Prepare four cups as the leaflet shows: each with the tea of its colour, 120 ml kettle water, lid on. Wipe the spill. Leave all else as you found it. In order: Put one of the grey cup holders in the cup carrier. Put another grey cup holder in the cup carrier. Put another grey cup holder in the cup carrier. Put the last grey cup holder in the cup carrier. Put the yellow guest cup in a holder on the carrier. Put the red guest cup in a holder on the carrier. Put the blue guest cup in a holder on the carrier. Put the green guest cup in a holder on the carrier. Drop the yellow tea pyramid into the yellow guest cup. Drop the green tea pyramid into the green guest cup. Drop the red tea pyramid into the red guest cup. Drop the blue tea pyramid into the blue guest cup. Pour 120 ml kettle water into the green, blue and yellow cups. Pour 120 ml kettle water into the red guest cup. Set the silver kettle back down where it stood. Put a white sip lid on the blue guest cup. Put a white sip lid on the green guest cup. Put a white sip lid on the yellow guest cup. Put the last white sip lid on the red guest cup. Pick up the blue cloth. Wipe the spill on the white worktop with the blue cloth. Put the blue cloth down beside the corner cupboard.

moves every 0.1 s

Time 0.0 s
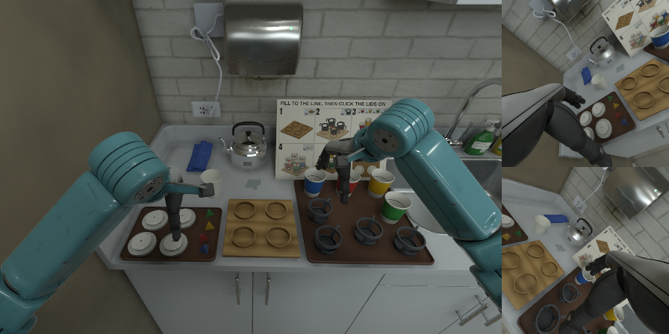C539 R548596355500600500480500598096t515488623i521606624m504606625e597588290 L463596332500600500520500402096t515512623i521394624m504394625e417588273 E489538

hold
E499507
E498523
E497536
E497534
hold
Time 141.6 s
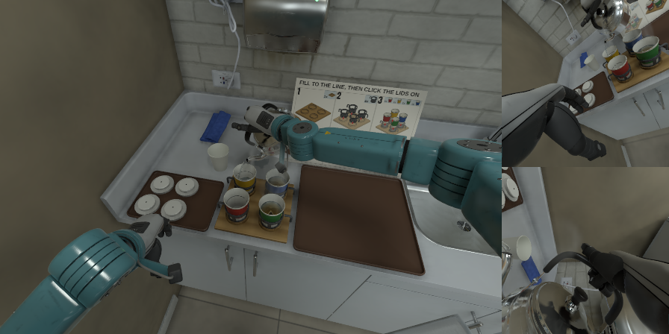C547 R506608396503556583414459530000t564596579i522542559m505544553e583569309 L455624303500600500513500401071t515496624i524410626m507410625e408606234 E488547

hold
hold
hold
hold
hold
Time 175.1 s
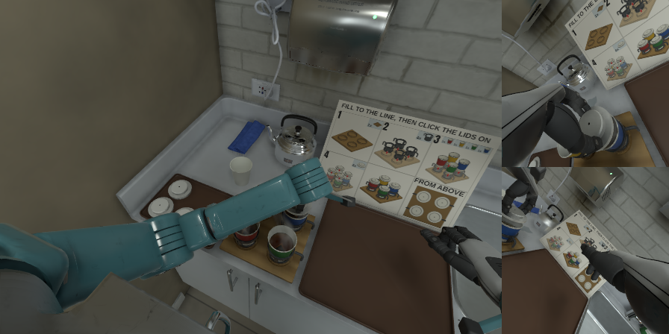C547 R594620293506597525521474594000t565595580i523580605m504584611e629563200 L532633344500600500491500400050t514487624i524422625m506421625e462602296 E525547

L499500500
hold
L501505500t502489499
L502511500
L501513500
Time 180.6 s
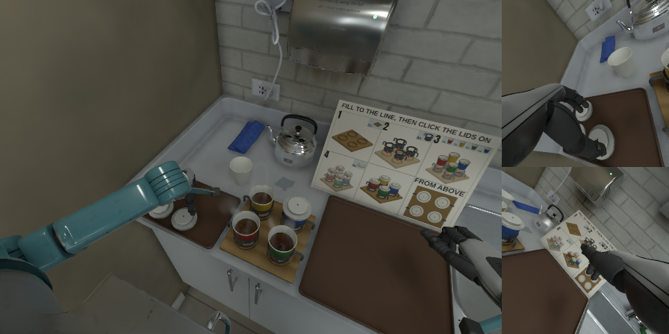C547 R594620293506597525521474594000t565595580i523580605m504584611e629563200 L457642349500600500523500403071t515496624i524410625m506410625e403596281 E525547

L471530501500497500500
L483530501
L493527501
L499516500500499500500
L500506499
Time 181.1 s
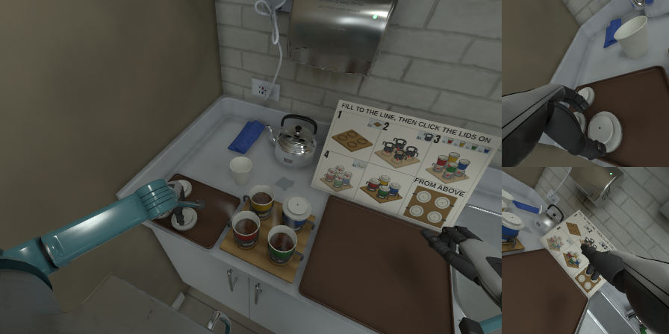C547 R594620293506597525521474594000t565595580i523580605m504584611e629563200 L449655349500600500526500403071t515496624i524410625m506410625e401597276 E525547

hold
hold
hold
L501505500
L501511500
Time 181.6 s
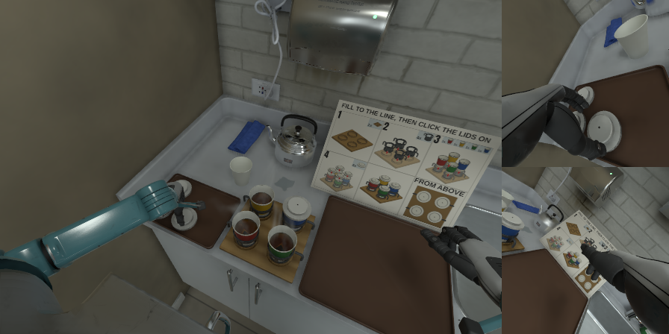C547 R594620293506597525521474594000t565595580i523580605m504584611e629563200 L449655349500600500526500404071t515496624i524410625m506410625e401597276 E525547

L501514500
L501515500t500497500i500503500m500503500
L500514500t500491500i500509500m500508500
L500512499t500488500i500512500m500512500
L500508499t500489500i500512500m500512500
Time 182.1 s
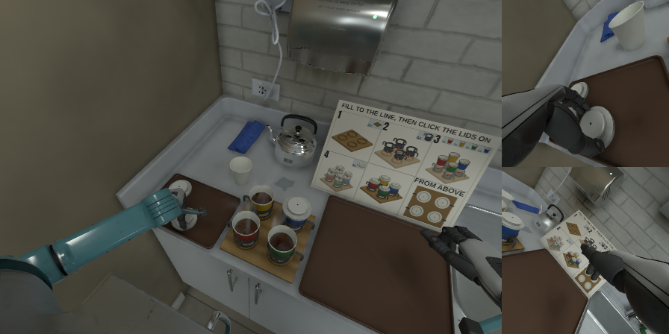C547 R594620293506597525521474594000t565595580i523580605m504584611e629563200 L449663349500600500526500404057t515489624i524418625m506417626e404599274 E525547

L500503500t500496500i500505500m500505500
Lt500502500i499500500m500501500
Lt500497500i499501500m500501500
Lt501492499i499504499m500503499
Lt501489499i500505499m500504499
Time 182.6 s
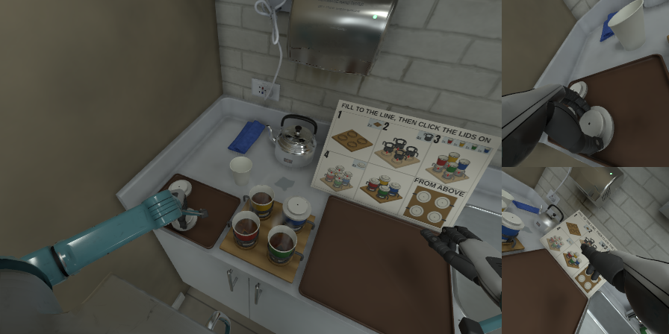C547 R594620293506597525521474594000t565595580i523580605m504584611e629563200 L449664349500600500526500404051t515488625i523421625m506421625e404600274 E525547

hold
Lt500489499i500506500m500506499
hold
L500494500
L501482499i499506499e493493504
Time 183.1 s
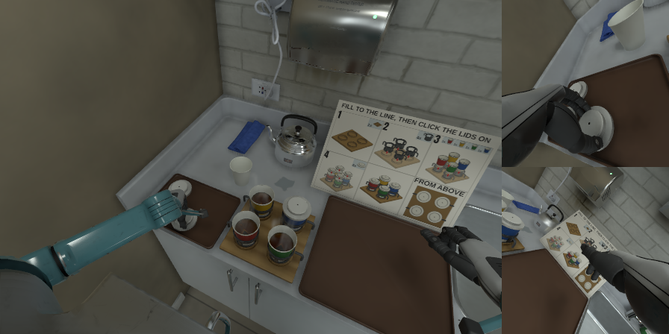C547 R594620293506597525521474594000t565595580i523580605m504584611e629563200 L449663349500600500526500404050t515487624i524422626m506422625e404599274 E525547

L504468499500502500500e490489507
L510459497500503500500e491489508
L518456493500505500500e495493510
L528458489500508500500e502498511
L538467485500511500500e511504512
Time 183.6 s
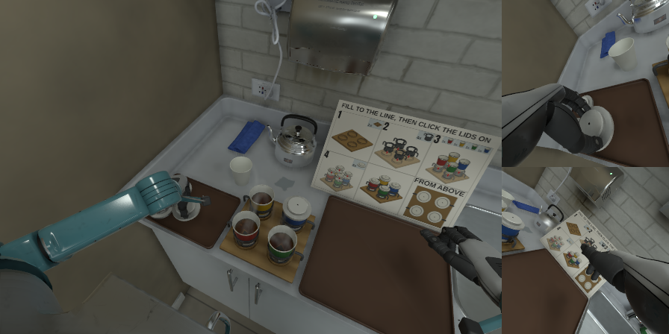C547 R593620293506597525521474594000t565595580i523580605m504584611e629563200 L455645347500600500521500402050t515487624i524422625m506422625e401595279 E525547

L547477482500513500500e520510512
L552486479499514500500e526514511
L555492478499515500500e531515510
L556495478500516500500
L556495478500516500500
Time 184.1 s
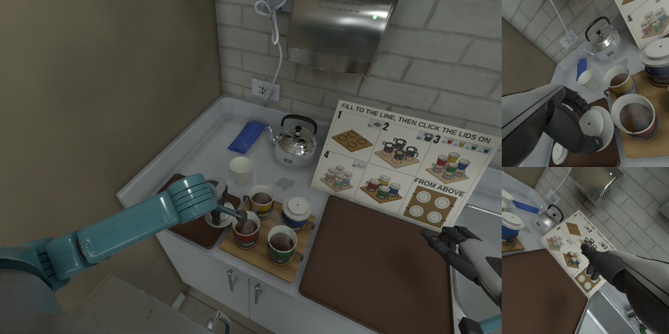C547 R594620293506597525521474594000t565595580i523580605m504584611e629563200 L483636335500600500493500400050t515487624i524422625m506422625e415602284 E525547

L555495478500516500500
L555496478500515500500
L553496479500515499500
L550497480499514499500e535505508
L541498483499512499500
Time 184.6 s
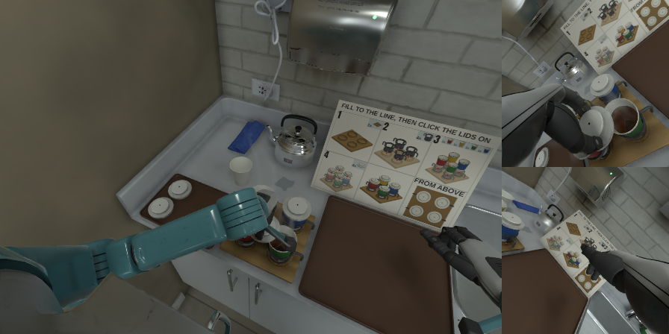C547 R594620293506597525521474594000t565595580i523580605m504584611e629563200 L512633324500600500466500406050t515487624i524422625m506422625e435608288 E525547

L531500488500509500500
L519500492500506500500
L509500496
hold
hold
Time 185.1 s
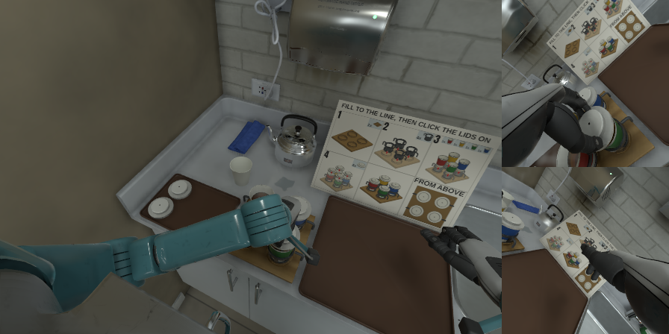C547 R594620293506597525521474594000t565595580i523580605m504584611e629563200 L521633320500600500458500409050t515487624i524422625m506422625e442608289 E525547

L499500501
hold
hold
hold
hold
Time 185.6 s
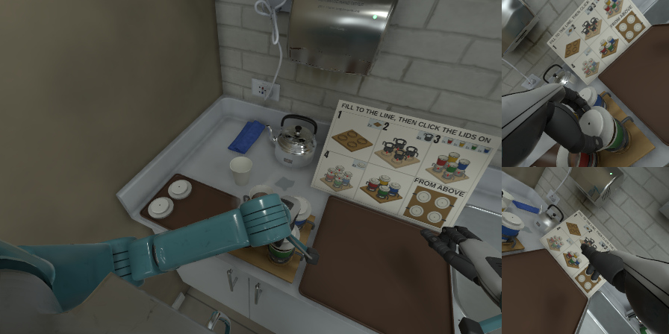C547 R594620293506597525521474594000t565595580i523580605m504584611e629563200 L521633320500600500458500409050t515487624i524422625m506422625e441608289 E525547

hold
L500506502
L500511502
L500513502
L500513501
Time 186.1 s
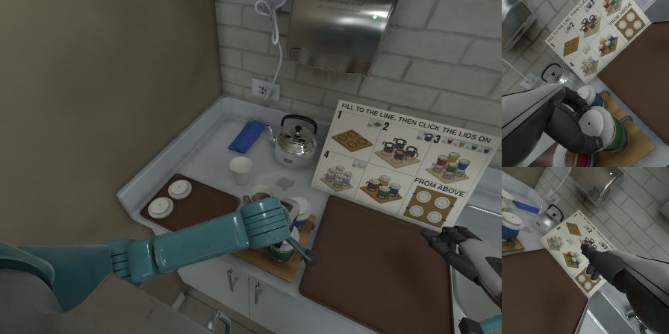C547 R594620293506597525521474594000t565595580i523580605m504584611e629563200 L521637321500600500458500409050t515487624i524422625m506422625e441609288 E525547

L500512501
L500511500
L500510500
L499512500
L499512500t502489499i500505500m500504500
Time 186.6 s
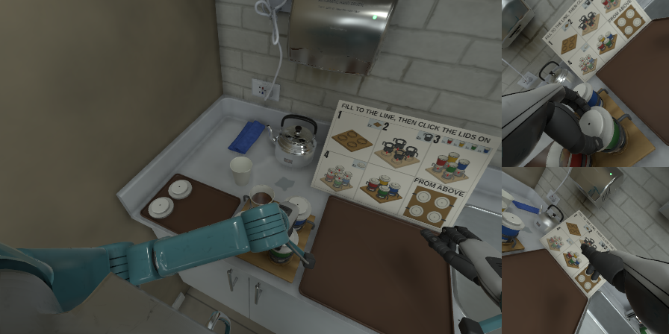C547 R594620293506597525521474594000t565595580i523580605m504584611e629563201 L521641322501600501458501409050t514488624i524423625m506423625e440609287 E525547

Lt501488499i500505500m500505500
L499507499
L498503499
L499499499
L499496499
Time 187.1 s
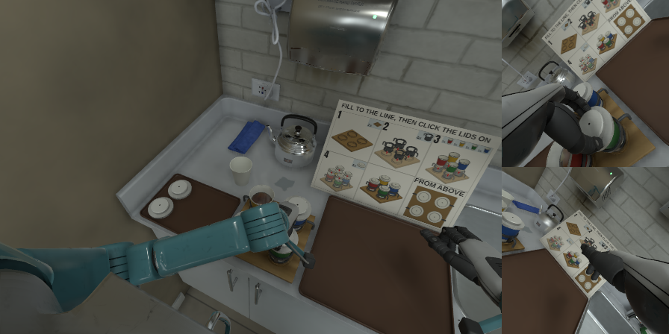C547 R593620293506597525521474594000t565595580i523580605m504584611e629563200 L521640321500600500458500409050t514487624i524423625m506422625e440609287 E525547

L500494500
L500493500
L500495500
hold
hold
